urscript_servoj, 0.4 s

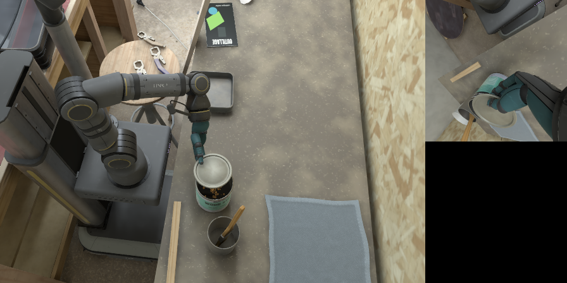R joints -14 -18 16 128 -47 86 -66, 316 -46 122, 26 -96 0, 1 0 -100, 0, tips 13 33 104, 18 45 105, 3 45 105. Torso joints 329. Camera 365 -435 1015, -2 46 -89, 99 11 3
servoj([-0.2433, -0.3070, 0.2749, 2.2391, -0.8127, 1.5043, -1.1489])
rq_move(255)
set_thumb([0.013, 0.033, 0.104])
set_index([0.018, 0.045, 0.105])
set_middle([0.003, 0.045, 0.105])
set_torso([0.329])

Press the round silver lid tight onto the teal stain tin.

rq_move(234)
set_thumb([0.013, 0.029, 0.104])
set_index([0.018, 0.049, 0.105])
set_middle([0.003, 0.048, 0.105])
